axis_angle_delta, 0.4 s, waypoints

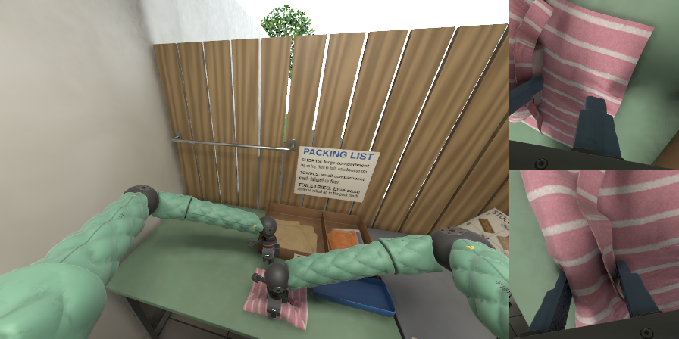R 516 35 24, 4 0 -100, 100 0 4, 47. L 640 66 61, -30 -20 -93, 95 0 -30, 0. Base. Camera 155 24 821, 86 22 -46, 25 -97 0

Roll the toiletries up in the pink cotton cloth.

right position: 0.0 -0.1 0.2; rotation: -0.12 0.99 0.00 0.7; gripper: 4.7
left position: -1.0 -2.4 -3.5; rotation: -0.41 0.36 0.84 0.3
base: 0.0 0.0 0.0
